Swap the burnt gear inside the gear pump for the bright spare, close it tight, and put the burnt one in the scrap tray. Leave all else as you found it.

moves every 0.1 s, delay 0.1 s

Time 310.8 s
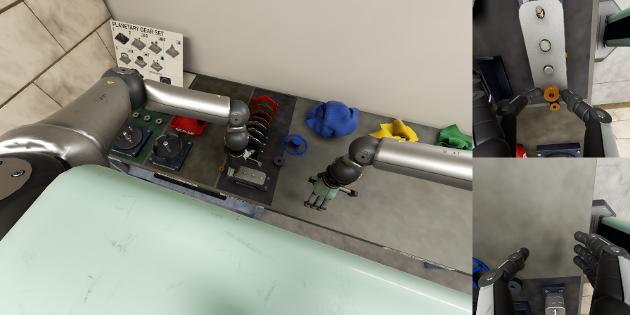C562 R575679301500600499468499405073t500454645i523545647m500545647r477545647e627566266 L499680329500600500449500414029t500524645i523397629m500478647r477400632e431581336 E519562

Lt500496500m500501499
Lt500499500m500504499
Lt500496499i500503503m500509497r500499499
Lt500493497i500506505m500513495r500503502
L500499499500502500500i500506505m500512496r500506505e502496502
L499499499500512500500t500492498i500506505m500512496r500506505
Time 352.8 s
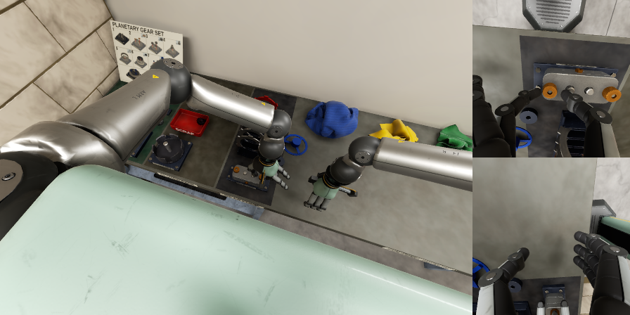C562 R575679301500600499468499405073t500454645i523545647m500545647r477545647e626567266 L524678320500600500402500521031t500525645i523398629m500476646r477398630e460577337 E519562

L498502499499443500500e499504499
L499502500500445500500e498507498
L498503499500453500500e501503499
L499502499500465499500
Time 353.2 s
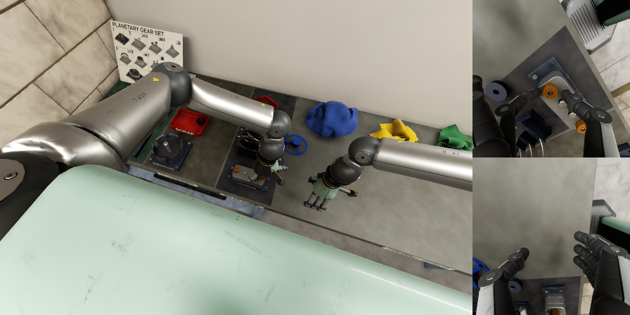C562 R575679301500600499468499405073t500454645i523545647m500545647r477545647e626566266 L524680320500600500422500437031t500525645i523398629m500476646r477398629e460579337 E519562

L499500499500481499500e500500500
hold
hold
L499500499500500500500
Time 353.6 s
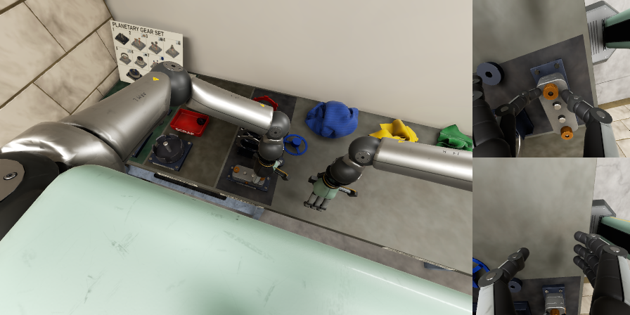C562 R575679301500600499468499405073t500454645i523545647m500545647r477545647e626566266 L524680320500600500434500425031t500525645i523398629m500476646r477398629e460578337 E519562

Lt500499500m500501500
L500499499t500496500m500504500
L501499499500501500500
Lt500496500m500504500
L499499499500501500500t500496500m500504500
Lt500501500m500504500
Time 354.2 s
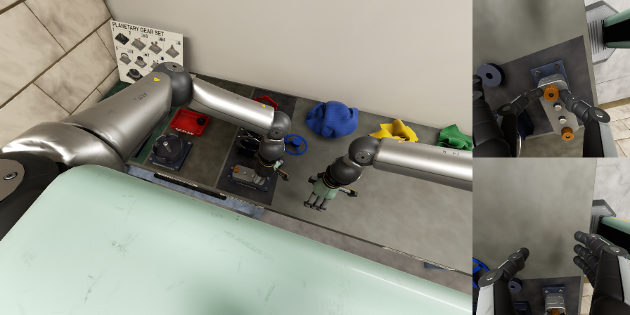C562 R575679301500600499468499405073t500454645i523545647m500545647r477545647e626566266 L525680320500600500434500425025t500522645i523398629m500480646r477398629e460579337 E519562

L499499500500501500500t500495498i500501501m500509497r500501501
Lt500483493i500504503m500527488r500505504
L498500499500503500500t500472486i500506505m500540476r500506505
L498499499500513500500t500470484i500506505m500541473r500506505
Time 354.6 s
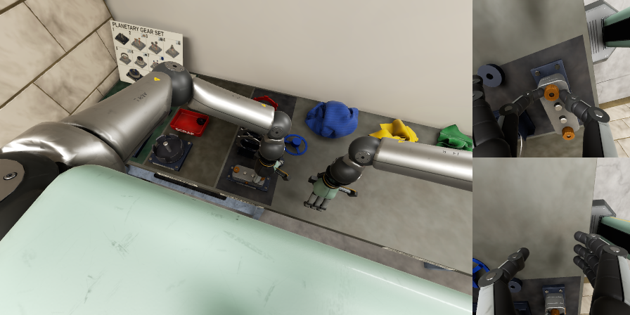C562 R575679301500600499468499405073t500454645i523545647m500545647r477545647e626566266 L525680320500600500433500426021t500521644i523399630m500482646r477399630e460578337 E519562

L498499499500526500500t500470485i500506505m500542473r500506505
L499499499501539500500i500506505r500506505
L499498499501549500500i500507505r500507505e507485503
L499499499500554500500i500507504r500507504
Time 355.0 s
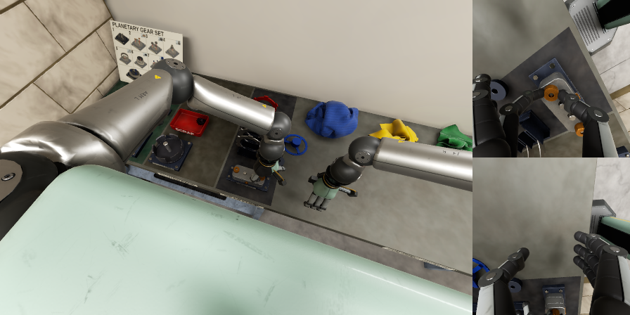C562 R575679301500600499468499405073t500454645i523545647m500545647r477545647e626566266 L525680320500600500407500464019t500519644i523407637m500483646r477407637e462574338 E519562

L499499500500554500500i500507504r500504503e508482503
L499498500500555500500i500507504r500505503
L499499499500556500500i500507504r500505503
L499499499501554500500i500507504r500502501e512483500
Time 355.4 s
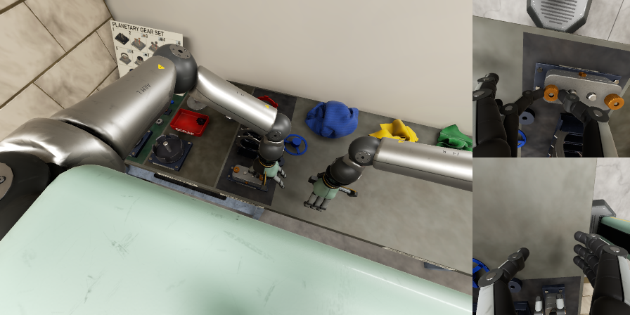C562 R575679301500600499468499405073t500454645i523545647m500545647r477545647e626566266 L525680320500600500406500534019t500519644i523414641m500483646r477412640e465569339 E519562

L499499499501555500500i500506503r500502501
L499499499500556500500
L499499499500556500500
L499499499501555500500r500502501e507491499
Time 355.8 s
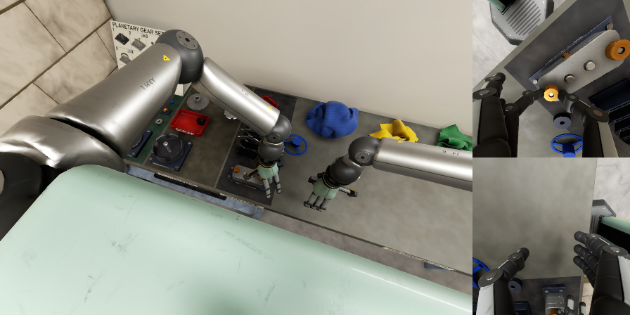C562 R575679301500600499468499405073t500454645i523545647m500545647r477545647e626567266 L525680320500600499470501595019t500519644i523421645m500483646r477416643e470560339 E519562

L500499499501555500500e504498499
L500499499501554500500e503501499
L499499499501549500500e499502500
L499499499501539500500r500502501
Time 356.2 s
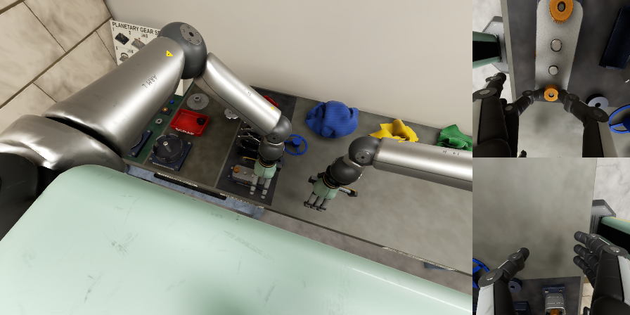C562 R575679301500600499468499405073t500454645i523545647m500545647r477545647e627566266 L525680320500600500547500588019t500519644i523422645m500483646r477417643e471560338 E519562

L500499499500528500500
L500499499500522500500e500500500
L499498499500521500500e495506501
L499498499501521499500
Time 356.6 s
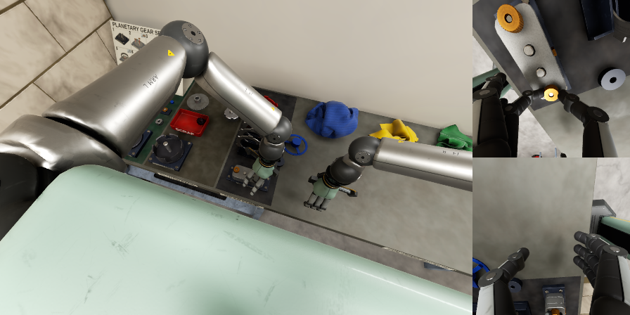C562 R575679301500600499468499405073t500454645i523545647m500545647r477545647e626566266 L525680320500600499579501561019t500519644i523422645m500483646r477419644e471560338 E519562

L499499499501521499500
L500499499500521500500e503500499
L500498499500521500500e498505500
L499499499500520499500
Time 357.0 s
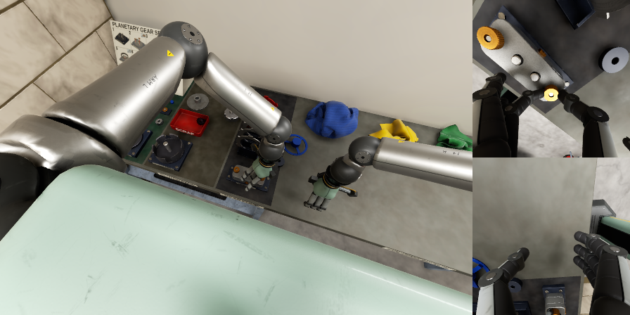C562 R575679301500600499468499405073t500454645i523545647m500545647r477545647e626566266 L525680320499600500594501533019t500519644i523422645m500483646r477419644e471560338 E519562

L499499498500520499500
L499498498501521500500
L499499498501522500500e500500500
L499499499500521500500e495506501
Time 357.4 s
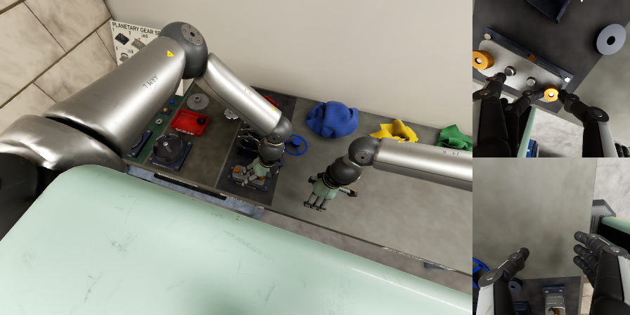C562 R575679301500600499468499405073t500454645i523545647m500545647r477545647e626567266 L525680320500600500600500503018t500519644i523421645m500483646r477419644e472559338 E519562

L499499499500519499500
L499499499500513499500
hold
L499499499500502500500
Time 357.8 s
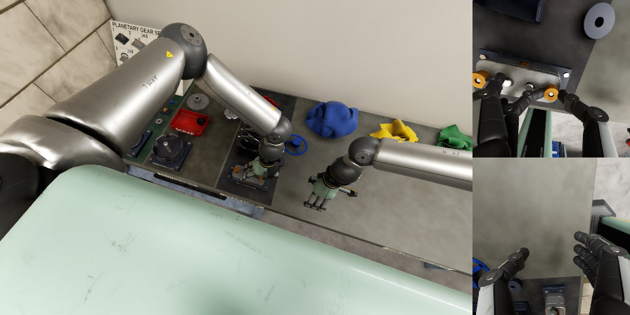C562 R575679301500600499468499405073t500454645i523545647m500545647r477545647e627566266 L525680320500600500598500480018t500519643i523422645m500483646r477419644e472560338 E519562

hold
hold
L499499499500501499500
hold
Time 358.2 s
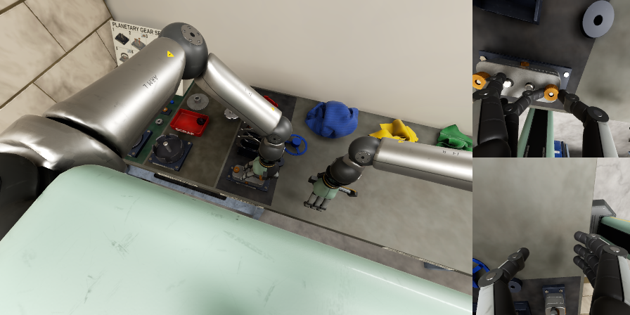C562 R575679301500600499468499405073t500454645i523545647m500545647r477545647e626566266 L525680320500600500598500480018t500519643i523422645m500483646r477419644e471560338 E519562

hold
L499498499500502500500t500485494m500524489
Lt500499500m500501500
Lt500501500m500499500
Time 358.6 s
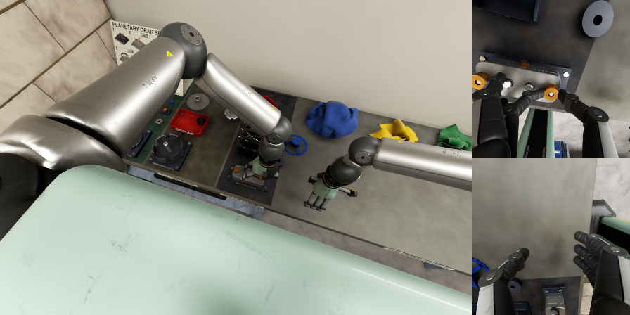C562 R575679301500600499468499405073t500454645i523545647m500545647r477545647e626567266 L525680320500600500598500479019t500519644i523422645m500482646r477419644e472559338 E519562

hold
L499499500t500501499
Lm500501500
Lt500505500i500498499m500496500r500499499
L499498499t500511501i500487493m500490500r500489493
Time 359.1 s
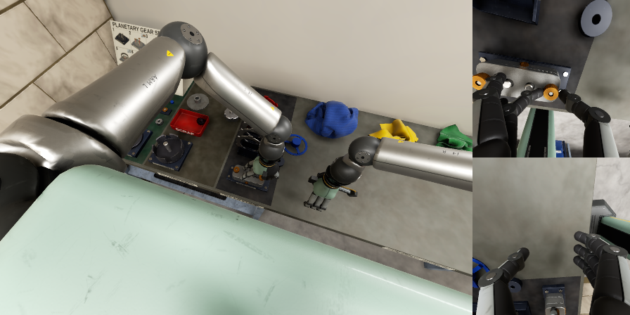C562 R575679301500600499468499405073t500454645i523545647m500545647r477545647e626567266 L525680320500600500598500478025t500522643i523422645m500479646r477419644e471559338 E519562

L499495499t500513501i500486492m500486500r500484490
L498490499500499500500t500514501i500484490m500487500r500485490
L496480500500497500500t500513501i500487491m500488500r500489491
L492471501500495500500t500513500i500490492m500489500r500493494
